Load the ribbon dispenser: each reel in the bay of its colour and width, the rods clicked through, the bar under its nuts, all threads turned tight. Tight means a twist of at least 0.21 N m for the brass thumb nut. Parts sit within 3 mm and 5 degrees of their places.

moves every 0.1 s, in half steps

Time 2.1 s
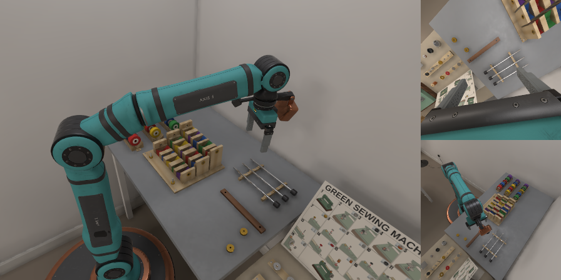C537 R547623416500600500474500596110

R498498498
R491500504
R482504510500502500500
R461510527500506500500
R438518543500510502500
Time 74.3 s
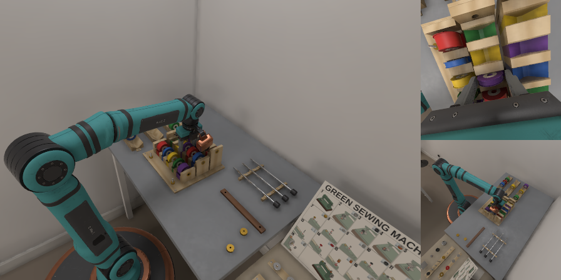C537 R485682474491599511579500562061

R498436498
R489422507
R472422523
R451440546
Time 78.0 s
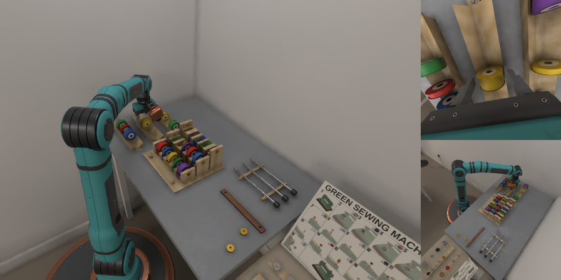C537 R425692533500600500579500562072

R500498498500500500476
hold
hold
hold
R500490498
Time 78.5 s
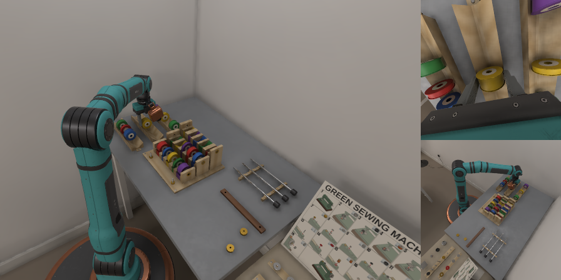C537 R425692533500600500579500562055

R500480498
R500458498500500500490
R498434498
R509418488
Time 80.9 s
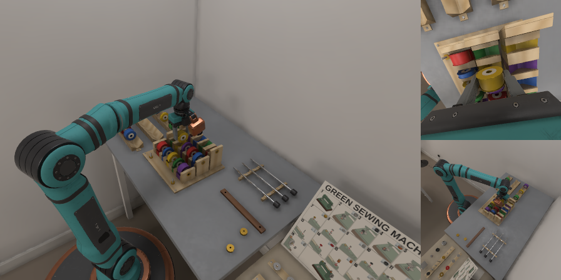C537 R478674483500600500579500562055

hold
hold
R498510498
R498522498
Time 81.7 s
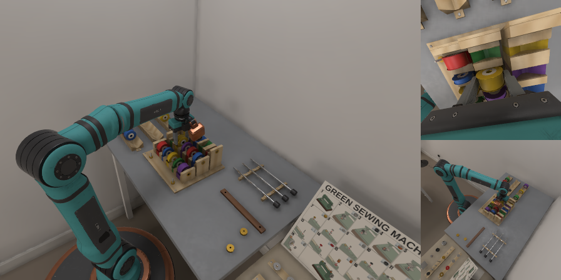C537 R478682483499600500579500562055

R498512498
hold
hold
R500498498
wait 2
R500498498500500500510
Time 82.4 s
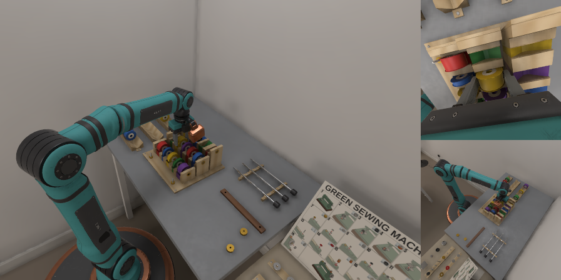C537 R478683483500600500579500562055

R498498498500500500506
hold
hold
R500492498
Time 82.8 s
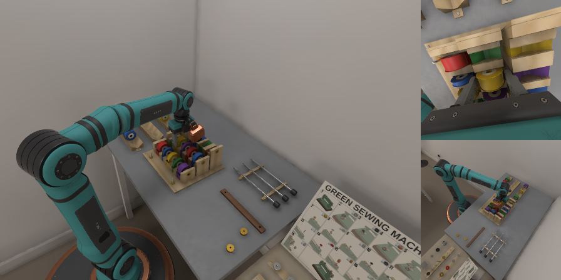C537 R478683483499600500579500562061

R500480498
R498458498
R494432499
R476418510
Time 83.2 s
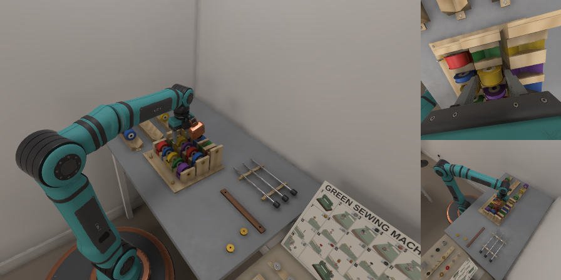C537 R478679483500600500579500562061

R446418525
R417434540
R395458551
R385480555
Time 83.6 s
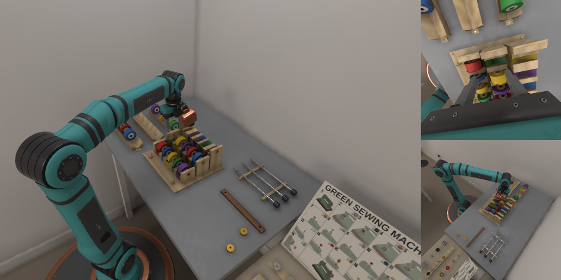C537 R467666489500600500579500562061

R380496558
R378506559
R378514559
R378520559502500500511
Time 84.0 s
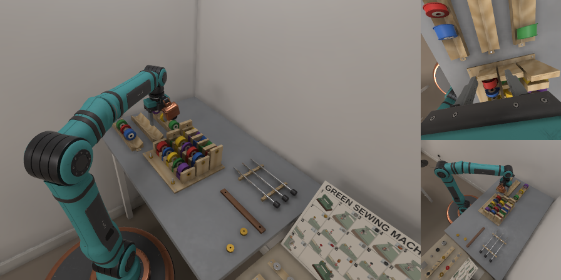C537 R447666499500600500579500562061

R378524559
R378524559
R380526558
R380528558
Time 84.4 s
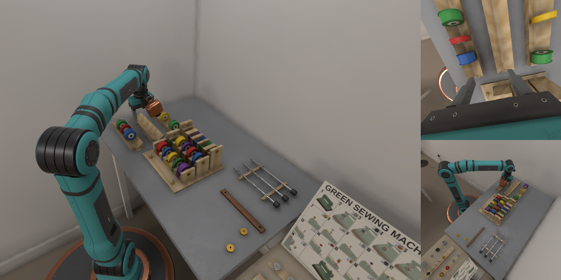C537 R427670509501600500579499561072

R380528558
R379528556
R381530556
R393530551
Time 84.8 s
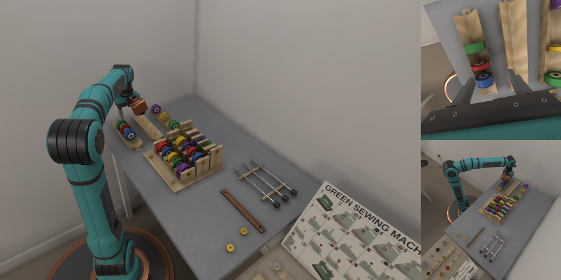C537 R407675519501600500579499561072

R409528543
R435524531500500502500
R461520517
R481516506
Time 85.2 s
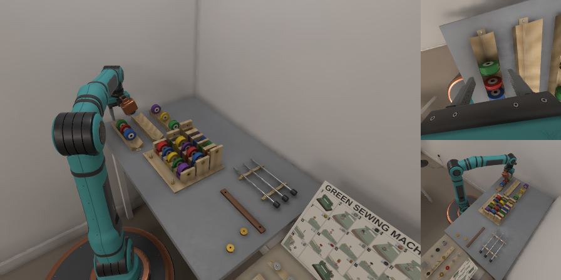C537 R395680526501600500579499561072

hold
hold
hold
hold
R500510498
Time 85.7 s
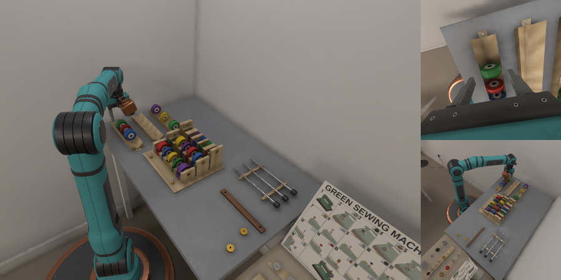C537 R394681526500600500579500561072

R500522498
R500542498
R498552498
R497548497
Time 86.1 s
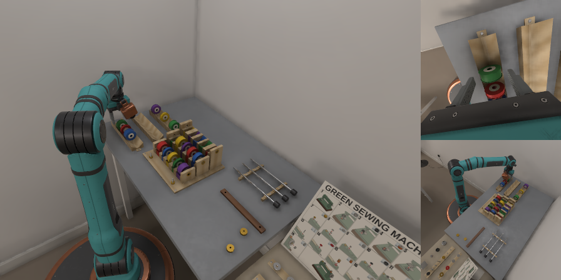C537 R394687526500600500579500561072

R497534497
R499516496
R500506498
hold
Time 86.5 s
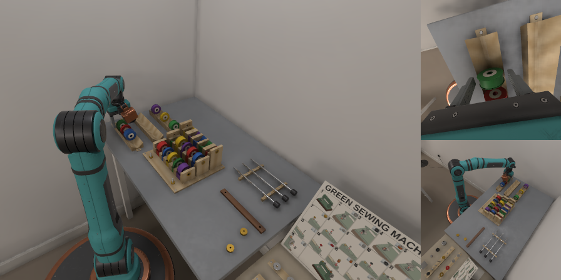C537 R394692526500600500579500561072

hold
R498498498500500500476
hold
hold
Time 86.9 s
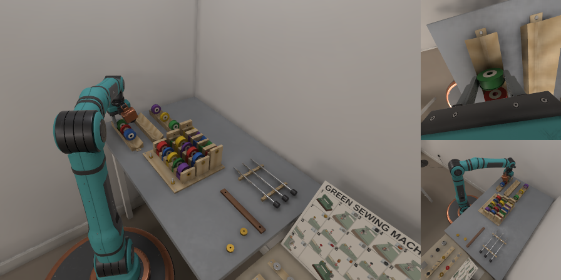C537 R394692526500600500579500561055

hold
R500490498
R500480498
R500458498500500500490
R499434496
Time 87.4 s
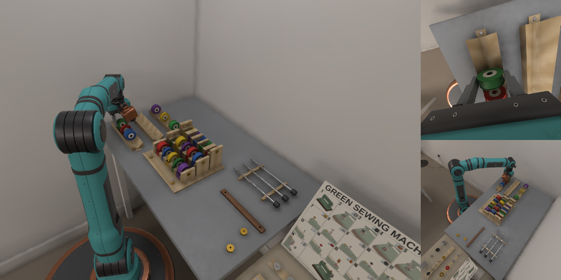C537 R394689526500600500579500561055

R512418491
R539414481
R569424468
R597440455
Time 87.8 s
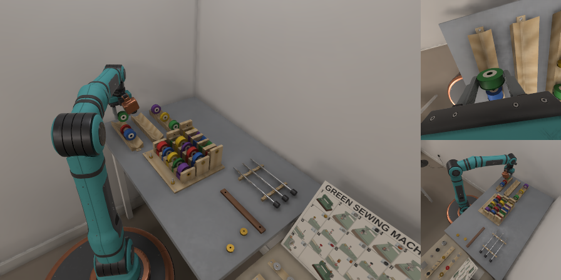C537 R400676524500600500579500562055

R611454448
R619464444
R621472444
R622476443
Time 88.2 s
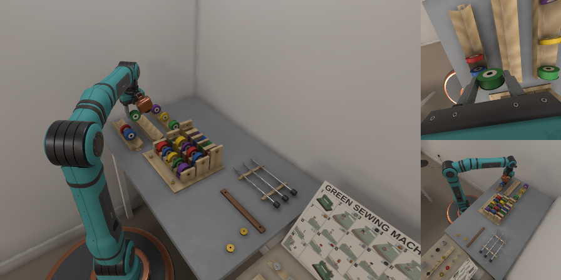C537 R419670515499600500579500562055

R623480445
R624482443
R624484443
R624484443
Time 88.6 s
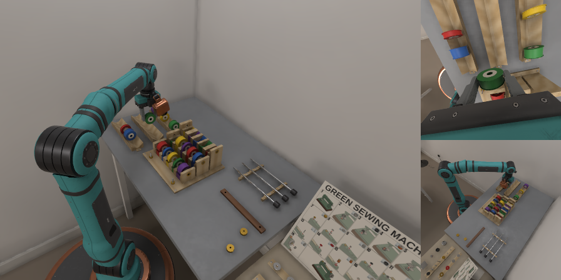C537 R440667506499600500579501562055

R624488443
R626492442
R619498446
R608508451
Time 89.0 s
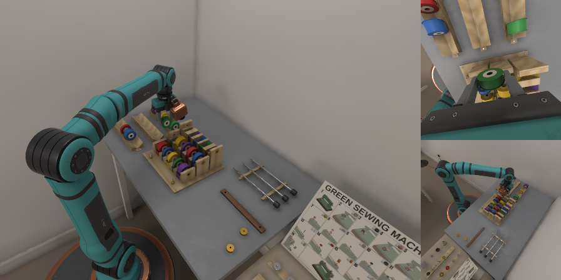C537 R460665497499600500579501562055

R580524463
R548542477
R520548487
R505540495
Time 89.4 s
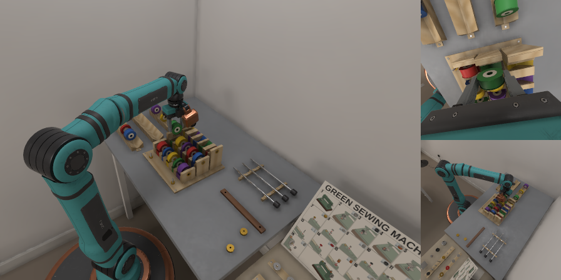C537 R471671492500600500579500561055

R500526498
hold
hold
hold
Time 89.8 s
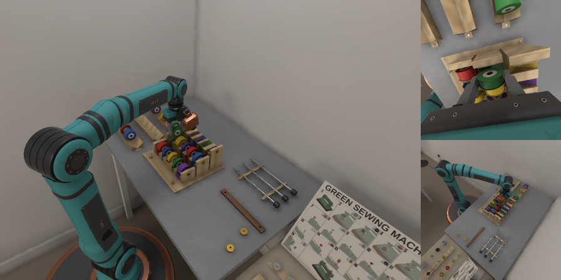C537 R471675492500600500579500561055

hold
R499510496
R499522496
R497534497
R498538498
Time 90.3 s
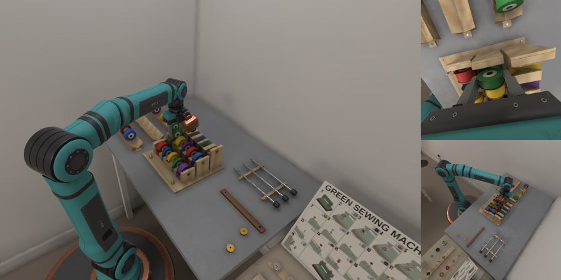C537 R471678492500600500579500561055

R498532498
R500524498
R499512496
R500504498
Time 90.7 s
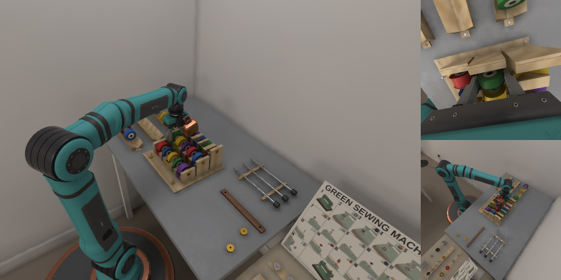C537 R471683492500600500579500561055

hold
R498498498
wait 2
R500498498500500500510
R500498498500500500506
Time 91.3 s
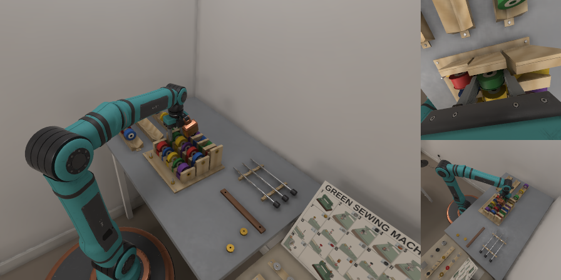C537 R471683492500600500579500561056

hold
hold
R497492497
R497482497
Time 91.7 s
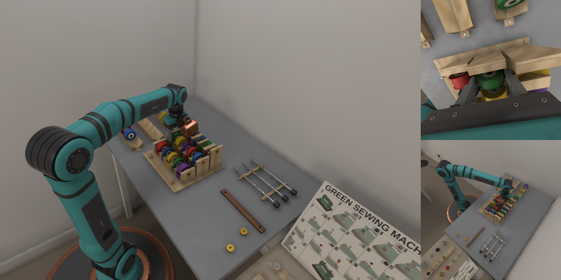C537 R471683492500600500579500561061

R497462497
R500438498
R488424503
R469426507
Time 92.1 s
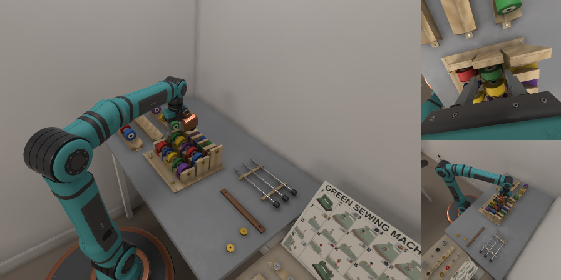C537 R470673493500600500579500561061

R438442518
R410462527
R389482536
R379496538
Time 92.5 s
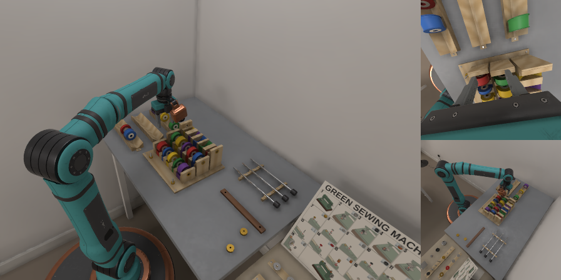C537 R456667497501600500579500561061

R375506539
R375512539
R375516539500500502511
R375518539
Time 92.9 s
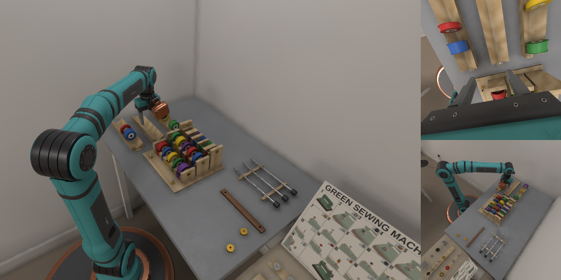C537 R438669504501600499579500561067

R375520539
R376522541
R380524540
R381526537
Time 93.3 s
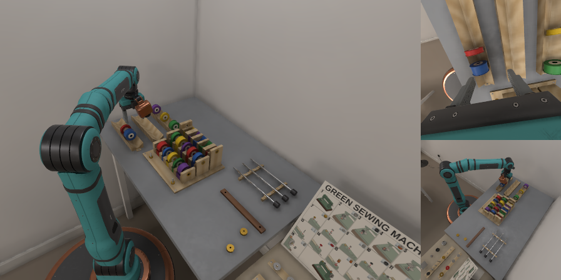C537 R415673511501600500579500561072

R398528531
R423534522
R454534513
R477530505
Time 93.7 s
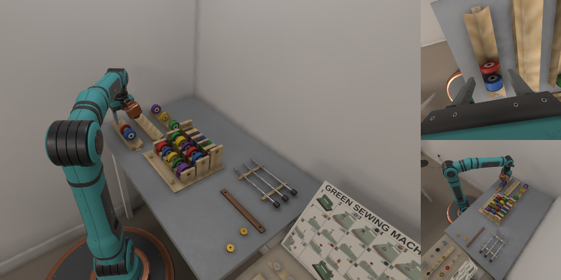C537 R403679515501600500579500561072

R490520502
hold
hold
hold
R499510496
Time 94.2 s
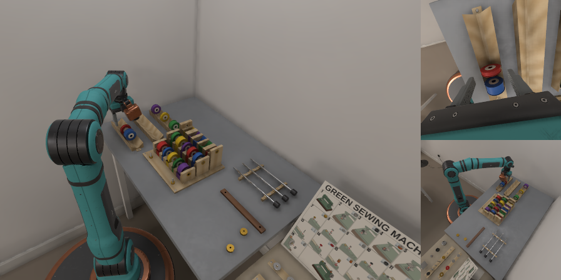C537 R402681516500600500579500561072

R499524496
R499542496
R500554498
R500548498502498500500
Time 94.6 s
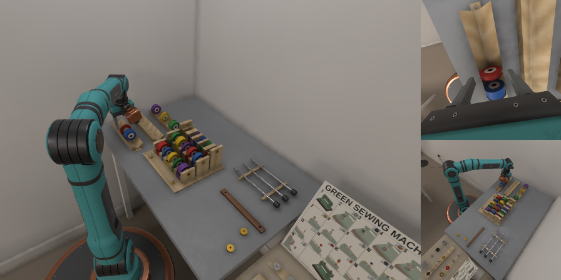C537 R402687515500600500579500561072

R498534498
R497516497
R497506497500500500500
R499500496
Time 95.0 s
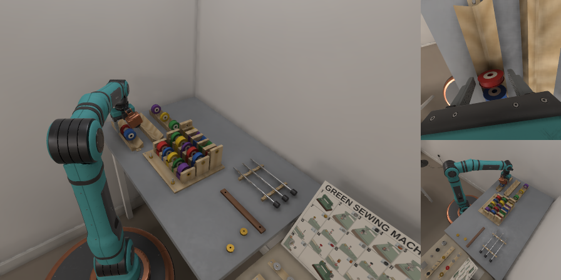C537 R402692515500600500578500562072

R500498498500500500476
hold
hold
hold
R499496496
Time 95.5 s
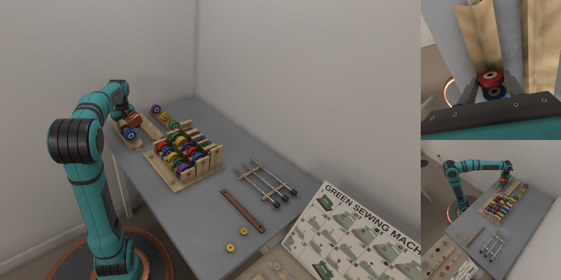C537 R402692515500600500578500562055

R499486496
R499470496500500500490
R500438498
R505412497
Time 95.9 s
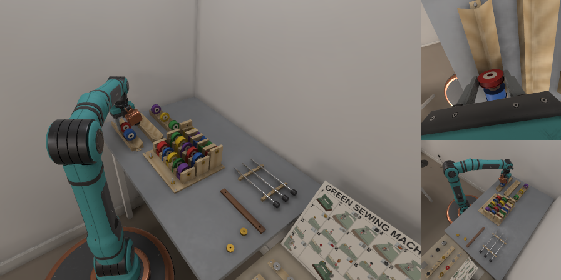C537 R402688515500600500578500562055

R529396485
R557396473
R587412460
R606430451
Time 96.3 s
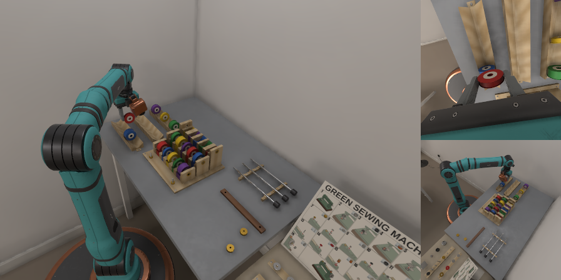C537 R412670511499600500578500562055

R617450447
R623464445
R627476444
R628484442
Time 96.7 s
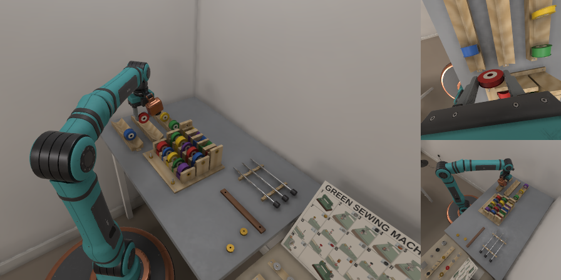C537 R433664502499600500578501562055

R630490442
R630494442
R630498442
R630500442
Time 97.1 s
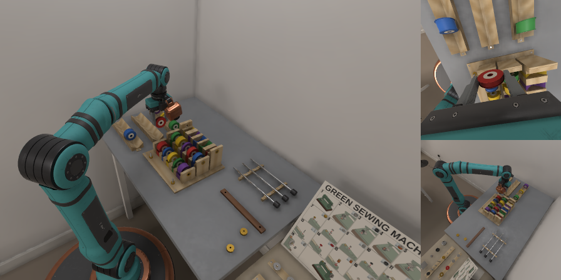C537 R455663493499600501578501562055

R630502442
R630502442
R630502442497502497500
R632504441
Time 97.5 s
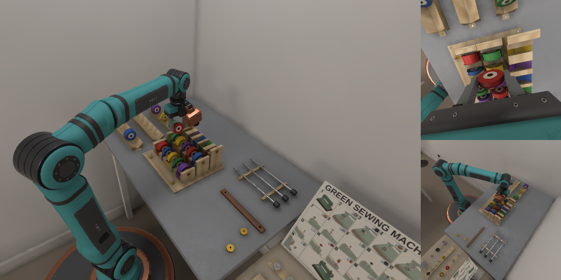C537 R477664483499600500579501562055

R632504441
R630506442
R628506442
R625508445
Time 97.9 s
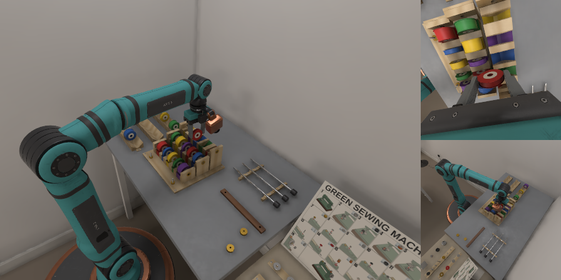C537 R499664474499600500579501562055

R612510450
R591510459
R561512472
R533512484
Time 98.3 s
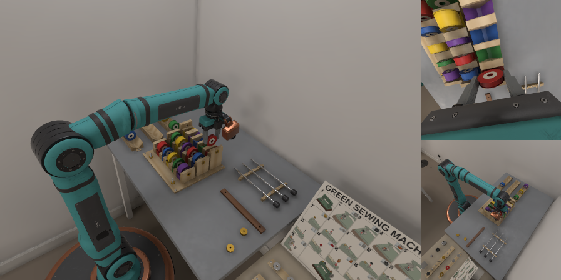C537 R512666468500600500579500561055

R513510493
R503504497
hold
hold
hold
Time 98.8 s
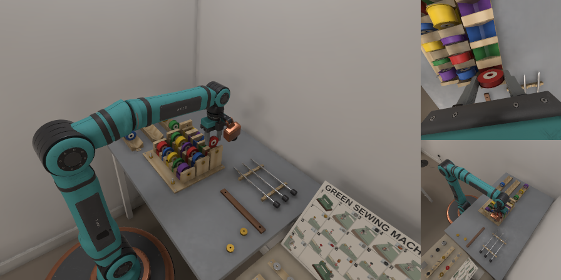C537 R514668467500600499579500562055

hold
R498510498
R498522498
R498534498
R500538498
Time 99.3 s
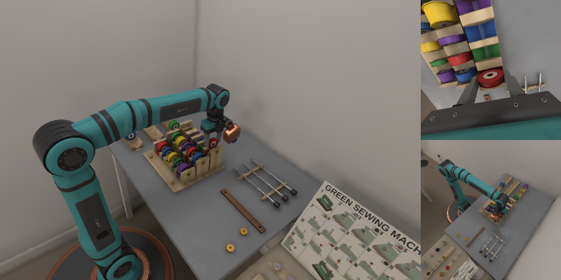C537 R514671468500600499579500562055

R500534498
R500524498
R498512498
hold
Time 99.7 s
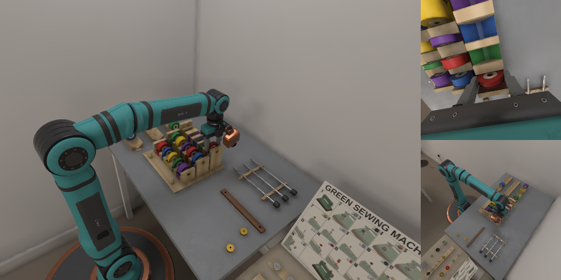C537 R514676468500600499579500562055

hold
hold
R500498498500500500510
R500498498500500500506
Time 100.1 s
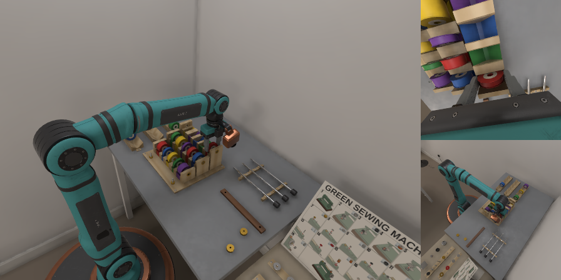C537 R514676468500600499579500562064

hold
hold
R498496498
R498486498
R498470498
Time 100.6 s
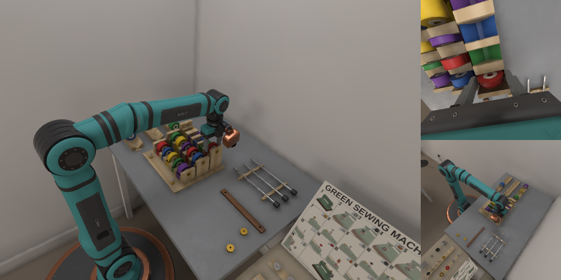C537 R514676468500600499579500561061

R496442501
R490420509
R471414533
R448424561500500498500
